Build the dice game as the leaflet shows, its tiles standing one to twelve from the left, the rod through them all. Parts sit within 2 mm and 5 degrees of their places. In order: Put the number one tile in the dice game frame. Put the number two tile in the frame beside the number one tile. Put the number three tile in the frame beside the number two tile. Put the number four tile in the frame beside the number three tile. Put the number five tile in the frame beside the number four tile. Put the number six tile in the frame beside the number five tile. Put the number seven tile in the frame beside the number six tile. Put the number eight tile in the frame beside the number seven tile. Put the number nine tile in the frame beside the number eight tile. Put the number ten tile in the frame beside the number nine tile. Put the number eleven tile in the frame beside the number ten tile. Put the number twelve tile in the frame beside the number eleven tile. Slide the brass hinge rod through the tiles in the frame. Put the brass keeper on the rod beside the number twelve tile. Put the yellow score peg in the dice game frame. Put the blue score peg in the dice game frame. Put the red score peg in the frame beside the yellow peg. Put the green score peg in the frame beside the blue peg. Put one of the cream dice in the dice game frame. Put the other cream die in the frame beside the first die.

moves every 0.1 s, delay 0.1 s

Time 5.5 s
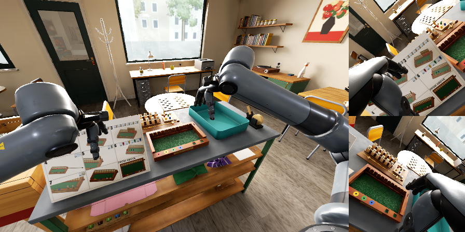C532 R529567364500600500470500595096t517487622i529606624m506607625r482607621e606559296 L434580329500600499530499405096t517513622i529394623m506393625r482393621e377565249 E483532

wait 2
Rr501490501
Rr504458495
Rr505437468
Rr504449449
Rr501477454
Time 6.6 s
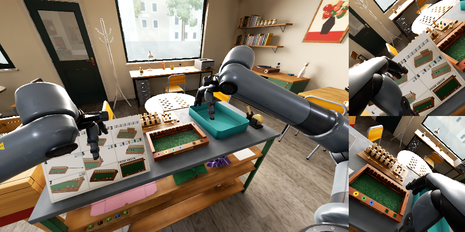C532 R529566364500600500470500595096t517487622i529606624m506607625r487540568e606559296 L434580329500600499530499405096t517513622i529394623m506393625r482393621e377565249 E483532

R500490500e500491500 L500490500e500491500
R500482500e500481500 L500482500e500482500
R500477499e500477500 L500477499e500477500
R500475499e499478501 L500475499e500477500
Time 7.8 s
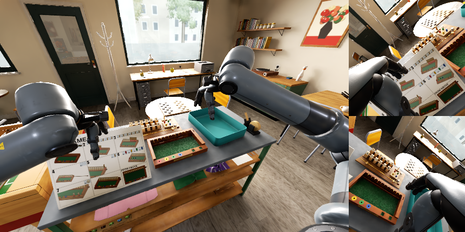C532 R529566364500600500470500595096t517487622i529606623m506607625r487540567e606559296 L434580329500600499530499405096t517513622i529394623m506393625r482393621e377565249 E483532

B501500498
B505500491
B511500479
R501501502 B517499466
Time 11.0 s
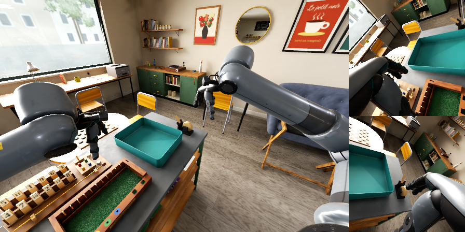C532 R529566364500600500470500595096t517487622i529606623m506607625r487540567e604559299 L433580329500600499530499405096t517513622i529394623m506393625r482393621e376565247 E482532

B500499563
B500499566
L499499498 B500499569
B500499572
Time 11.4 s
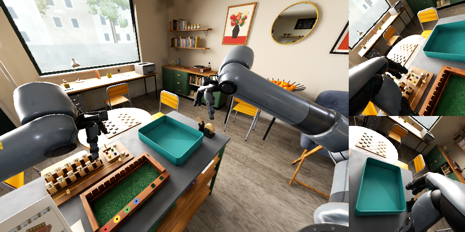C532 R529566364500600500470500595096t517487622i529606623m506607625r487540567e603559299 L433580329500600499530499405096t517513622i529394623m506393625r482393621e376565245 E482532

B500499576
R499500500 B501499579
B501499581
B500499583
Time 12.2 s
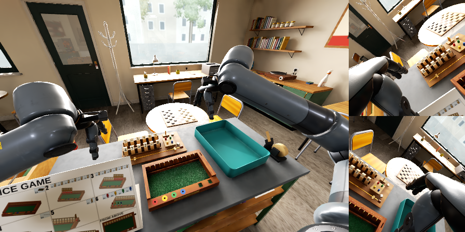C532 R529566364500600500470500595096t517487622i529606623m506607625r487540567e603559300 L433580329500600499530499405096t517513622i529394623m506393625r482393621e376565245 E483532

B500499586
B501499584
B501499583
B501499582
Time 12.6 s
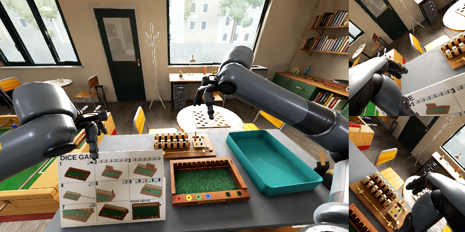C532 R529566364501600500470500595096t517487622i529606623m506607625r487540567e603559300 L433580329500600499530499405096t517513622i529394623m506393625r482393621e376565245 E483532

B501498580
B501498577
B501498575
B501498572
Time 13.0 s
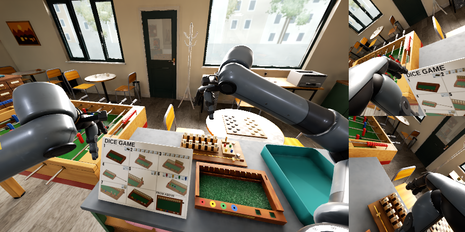C532 R529566364501600500470500595096t517487622i529606623m506607625r487540567e603559299 L433580329500600499530499405096t517513622i529394623m506393625r482393621e376565245 E483532

B500498568
L501500500 B500498564
R501499499 B501498559
B501498555
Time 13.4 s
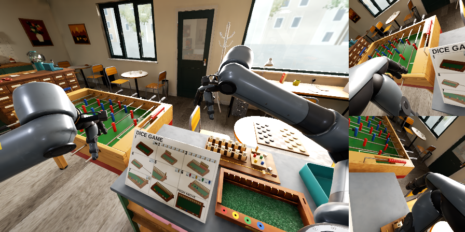C532 R529566364501600500470500595096t517487622i529606623m506607625r487540567e604559299 L433580329500600499530499405096t517513622i529394623m506393625r482393621e376565246 E483532

B500498551
R501501500 B500498546
R501500499 B501498539
B501498534
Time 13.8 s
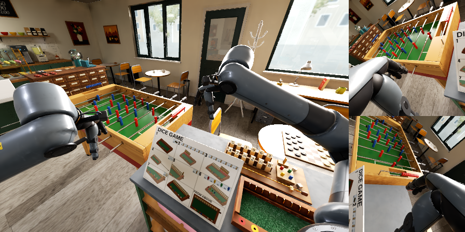C532 R529566364501600500470500595096t517487622i529606623m506607625r487540567e605559298 L433580329500600499530499405096t517513622i529394623m506393625r482393621e376565247 E483532

B501498530
L501500501 B501498524
R501500500 L501500500 B501498517
L502500500 B501498511
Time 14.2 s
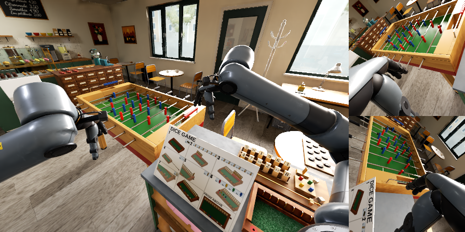C532 R529566364501600500470500595096t517487622i529606623m506607625r487540567e606559297 L433580329500600499530499405096t517513622i529394623m506393625r482393621e377565248 E483532

L502499500 B501498506
hold
hold
hold
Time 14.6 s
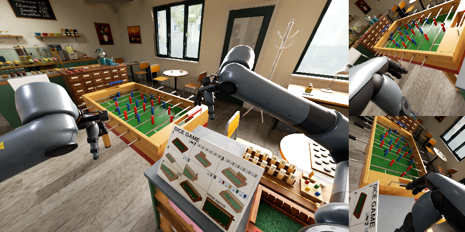C532 R529566364500600500470500595096t517487622i529606623m506607625r487540567e606559296 L434580329500600499530499405096t517513622i529394623m506393625r482393621e377565249 E483532

hold
B500500500
E492510
E475534
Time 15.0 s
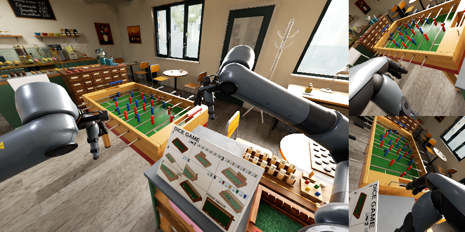C532 R529566364500600500470500595096t517487622i529606623m506607625r487540567e606559296 L434580329500600499530499405096t517513622i529394623m506393625r482393621e377565249 E482532

E454562
E441580
E444575
E462551
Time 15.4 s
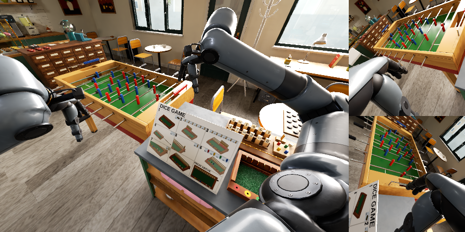C546 R503561369500600500452500588096t517487622i529606623m506607625r487540567e591553317 L416574316500600499548499412096t517513622i529394623m506393625r482393621e375559227 E472547

hold
hold
hold
hold
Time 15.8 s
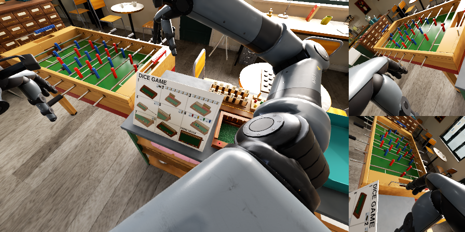C554 R489558370500600500444500583096t517487622i529606623m506607625r487540567e582550327 L407571309501600499556499417096t517513622i529394623m506393625r482393621e375556217 E466554

hold
hold
R509505504499503501500t500503501i500498501m500497500
R520511510498506502500t500508502i499492501m500492500
R532517515497508503500t500512502i499489501m500488500
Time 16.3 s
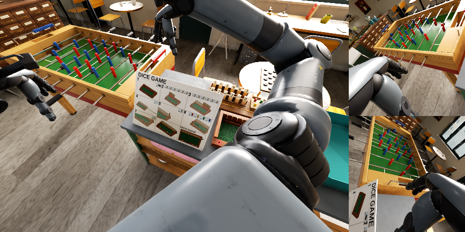C554 R493560372499600499448500585096t517490623i529602625m506604625r487540567e586550324 L407571309501600499556499417096t517513622i529394623m506393625r482393621e376556217 E466554

R541521519497511504500t500510501i499489500m500488500
R544524521496512504500t500511500i499489500m500488500
R545525521496512504500t500509500i499488500m500488500
R545526522496513503500t500510500i499488500m500488500
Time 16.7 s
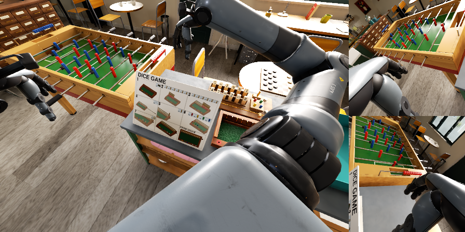C554 R511570380491599494462502593066t517504624i527587625m506588625r487540567e595556314 L407571309501600499556499417096t517513622i529394623m506393625r482393621e375556217 E466554

R545526522496513503500t500511500i499489500m500488500
R545526522496513504500t500509500i499489500m500488500
R546526521496513504500t500509500i500495500m500495500
R545525521496513503500t500499500i500499500
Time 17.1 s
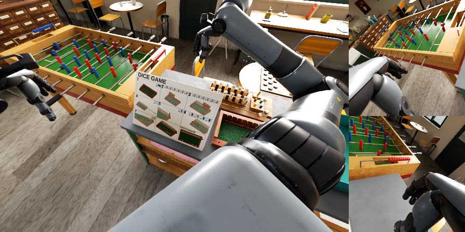C554 R530581390483598491481506598042t517516624i526574625m506574625r487540567e599568307 L407571309501600499556499417096t517513622i529394623m506393625r482393621e375556217 E466554

R545526521496513503500t500507499i500495499m500495499r500501498
R544526521496513504500t500501500i500498500m500498500r500500499
R544525521496513504500t500505500
R545525521496512504500t500509498i500496499m500496499
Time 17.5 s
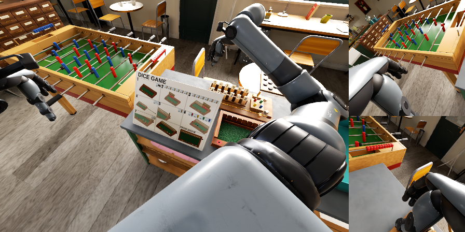C554 R550592399475596488500512599036t517519624i526572625m506572624r487540566e600574303 L407571309501600499556499417096t517513622i529394623m506393625r482393621e375556217 E466554

R545525521496512504500t500502500i500501500m500501500
R544525521496513503500i500501500m500501500e499501500
R544525521497513503500
R544525520497513504500t500499500
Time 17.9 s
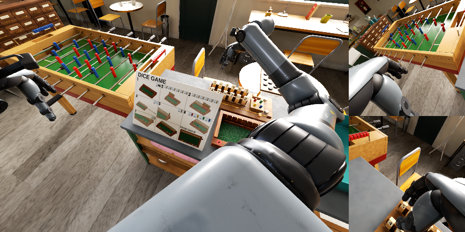C554 R567601408468594488515518597033t517522624i526572624m506572624r487540566e599575304 L407571309501600499556499417096t517513622i529394623m506393625r482393621e375556217 E466554

R544525520496513504500
R543525521496513504500
R541526521497512504500
R531532517497511503500
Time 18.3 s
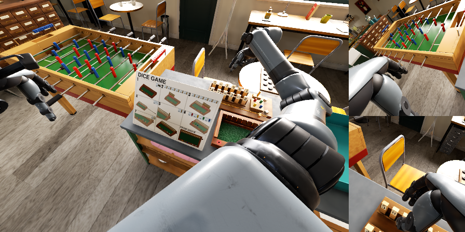C554 R588614418458590489533527590034t517521624i526572624m506572624r487540566e594575311 L407571309500600499556499417096t517513622i529394623m506393625r482393621e375556217 E466554

R518537512498509502500
R504532505
R495522501
R494511499
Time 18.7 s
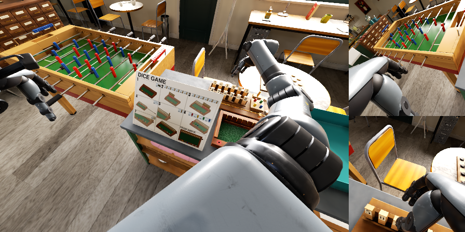C554 R592627421455589491540529587034t517521624i526572624m506572624r487540566e589579314 L407571309500600499556499417096t517513622i529394623m506393625r482393621e375556217 E466554

hold
R499500500500501500500
hold
hold
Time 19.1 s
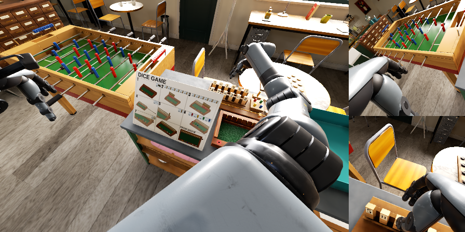C554 R591628421455589491541529587034t517521624i526572624m506572624r487540566e589579314 L407571309500600499556499417096t517513622i529394623m506393625r482393621e375556217 E466554

R502509497
R505518494500499500500
R506521494
R505517496500499500500
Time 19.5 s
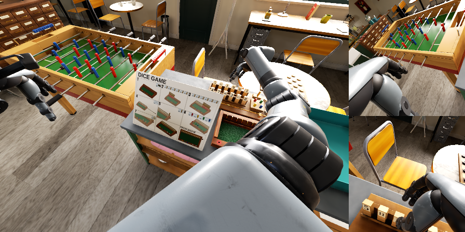C554 R593634420455589491540529587034t517521624i526572624m506572624r487540566e589582313 L407571309501600499556499417096t517513622i529394623m506393625r482393621e375556217 E466554

R503510497
hold
hold
hold
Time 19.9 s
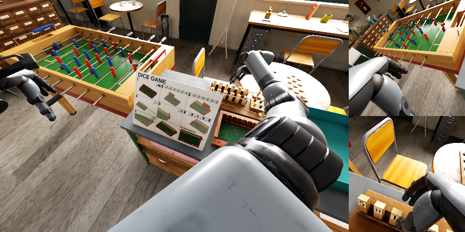C554 R594637419455589490539529587034t517521624i526572624m506572624r487540566e589582313 L407571309501600499556499417096t517513622i529394623m506393625r482393621e375556217 E466554

R496505499t500503500i500498500m500498500
R493510498t500505500i500496500m500496500
R492513498t500505500m500496500
R493512498t500504500i500496500m500496500
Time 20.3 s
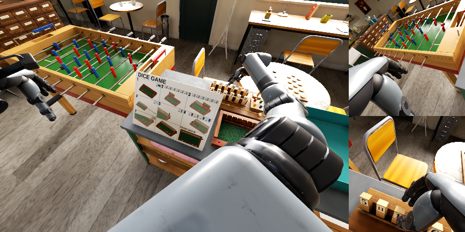C554 R591640418455589490539529587027t517526624i526569624m506569624r487540566e588584312 L407571309500600499556499417096t517513622i529394623m506393625r482393621e375556217 E466554

R494509498t500504500i500496500m500496500
R497505499t500504500i500496500m500496500
R499502500t500504500i500496500m500496500
Rt500504500i500496500m500496500
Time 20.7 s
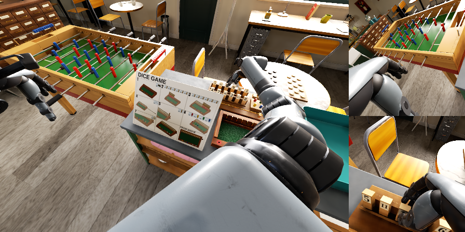C554 R589643418455589490539529587017t517530624i525564624m506564624r487540566e588586311 L407571309500600499556499417096t517513622i529394623m506393625r482393621e375556217 E466554

Rt500504500i500496500m500495500
Rt500504500i500496500m500495500
Rt500499500i500495500m500496500
Rt500506498i500498499m500498499
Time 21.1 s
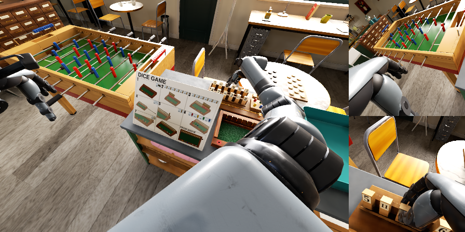C554 R589643418455589490539529587012t517532624i525560625m506560625r487540566e588586311 L407571309500600499556499417096t517513622i529394623m506393625r482393621e375556217 E466554

Rt501514495i500496498m500496497r500500497
Rt502520493i500494497m500494496
R500498500t502517494r500500497
R501490503i499492498m500492497r500500497
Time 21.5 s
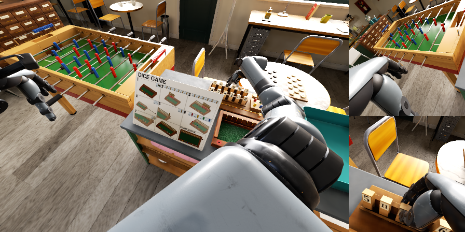C554 R589643418455589490539529587009t517535623i525560624m506560624r487540563e588586311 L407571309501600499556499417096t517513622i529394623m506393625r482393621e375556217 E466554

R503480506r500500497
R504467508i499492497r500500497
R503459505r500500497e508481503
R498465486e522489482
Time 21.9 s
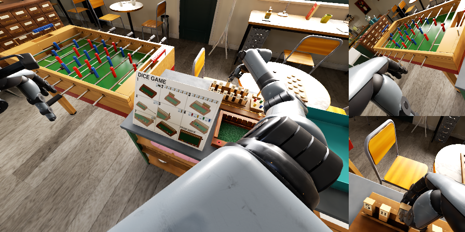C554 R591630420455589491539529587009t517534623i525560624m506560624r487540560e589580313 L407571309500600499556499417096t517513622i529394623m506393625r482393621e375556217 E466554

R492478465
R490489453r500501499
R488495450
R487498449500499500500
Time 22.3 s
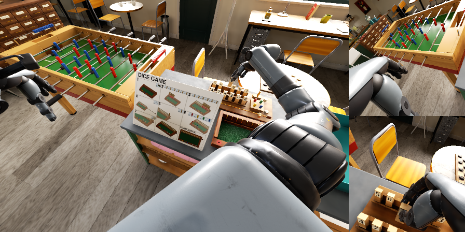C554 R586624403456589491540529587009t517534623i525560624m506560624r487541558e602582295 L407571309500600499556499417096t517513622i529394623m506393625r482393621e375556217 E466554

R487498450r500501499
R487498450
R487498449
R488498449r500501499
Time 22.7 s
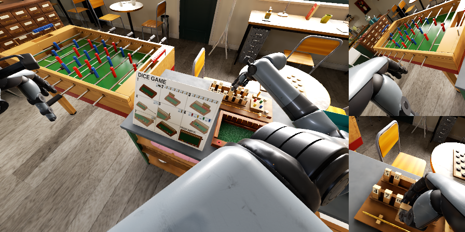C554 R581623383456589491539528588009t517534623i525560624m506560624r487542557e606585278 L407571309501600499556499417096t517513622i529394623m506393625r482393621e375556217 E466554

R488499450
R487503454
R487508461
R490513477
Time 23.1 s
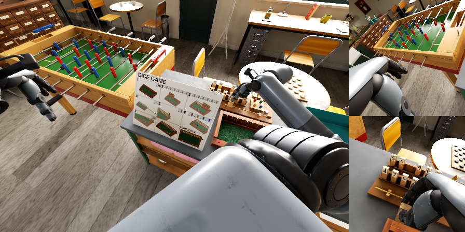C554 R575624361456589491539528588009t517534623i525560624m506560624r486542556e606588255 L407571309501600499556499417096t517513622i529394623m506393625r482393621e375556217 E466554

R494516494
R498511501e501500500
hold
R500500500
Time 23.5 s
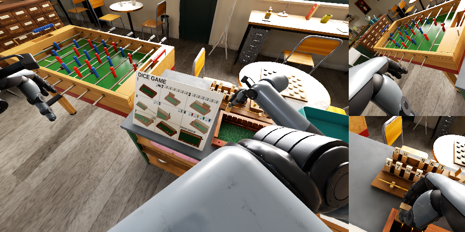C554 R573628359455589490539529588009t517534623i525560624m506560624r486543556e606588253 L407571309500600499556499417096t517513622i529394623m506393625r482393621e375556216 E466554

hold
hold
hold
R497505498502500498500
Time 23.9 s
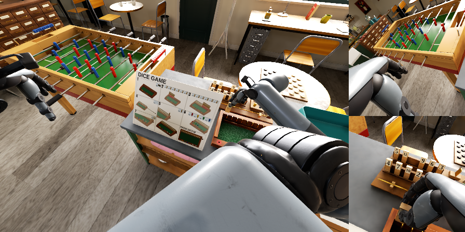C554 R573628360455589490539529588009t517534623i525560624m506560624r486543556e606588253 L407571309501600499556499417096t517513622i529394623m506393625r482393621e375556217 E466554

R494508495503499497500
R494507495
R496505497
R498505499
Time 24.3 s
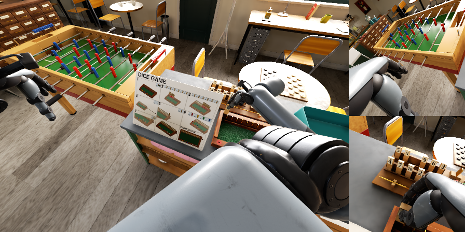C554 R571631358458590492538526589009t517534623i525560624m506560624r486543556e605588251 L407571309501600499556499417096t517513622i529394623m506393625r482393621e375556217 E466554

R500505499
R501503498
R503501498
hold
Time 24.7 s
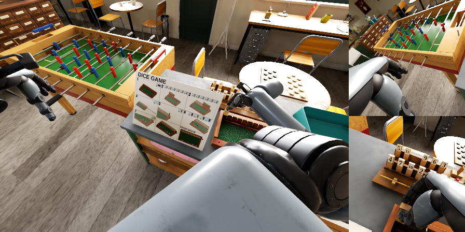C554 R571632357458590492538526589009t517534623i525560624m506560624r486543556e605589250 L407571309500600499556499417096t517513622i529394623m506393625r482393621e375556217 E466554

hold
R500502499
R499503499
R499506498
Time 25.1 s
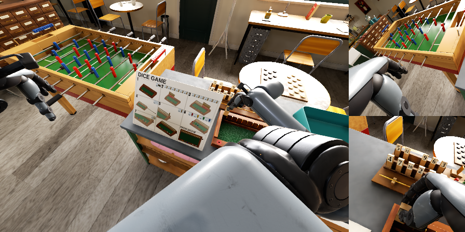C554 R571633357458590492538526589009t517535623i525560624m506560624r486543556e605589250 L407571309501600499556499417096t517513622i529394623m506393625r482393621e375556217 E466554

R498508497
R498510496
R498511496
R498510497
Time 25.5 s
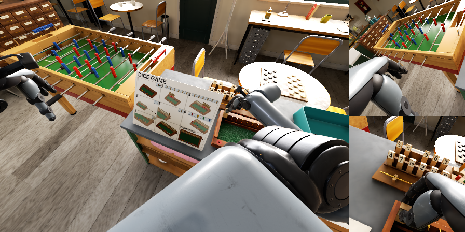C554 R570637356458590492538526589009t517534623i525560624m506560624r486543556e604590248 L407571309500600499556499417096t517513622i529394623m506393625r482393621e375556217 E466554

R499507498
R499504498
R500502499
hold
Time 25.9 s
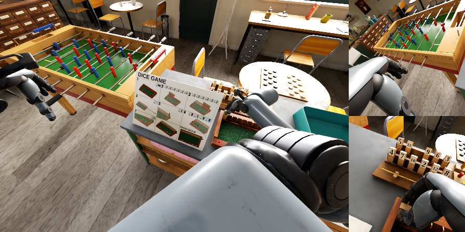C554 R570639355458590492538526589009t517534623i525560624m506560624r486543556e603591247 L407571309500600499556499417096t517513622i529394623m506393625r482393621e375556217 E466554

hold
R500499500t502512496i500494498m500494497
Rt501504499i500498499m500498499
R500499500t500499500i500501500m500501500
Rt500499500i500501500m500501500
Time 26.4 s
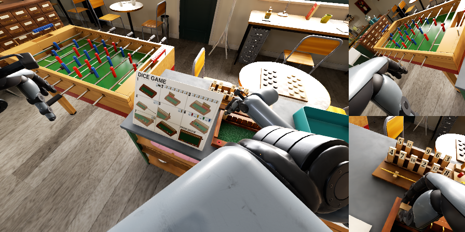C554 R570639355458590492538526589010t517534623i525560624m506560624r486543556e603591248 L407571309500600499556499417096t517513622i529394623m506393625r482393621e375556217 E466554

R501498500t500499500i500502500m500502500
R502496500t500498500i500502500m500502500
R506489502t500494500i501506500m500507500r500499502
R511482507500500499500t500490500i501509500m500509500r500499505
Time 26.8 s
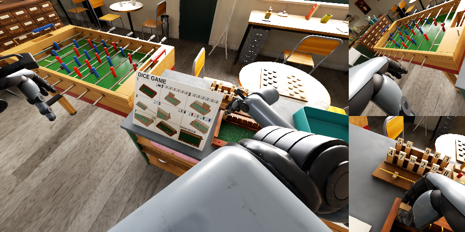C554 R571638355458590492538526589015t517531623i525563624m506563624r486542556e604590248 L407571309501600499556499417096t517513622i529394623m506393625r482393621e375556217 E466554

R518480520499500499500m500508500r500499505
R524483534498500498500r500499506
R526490544498499498500r500499505e508491545
R526496549498499498500r500499504e505490548
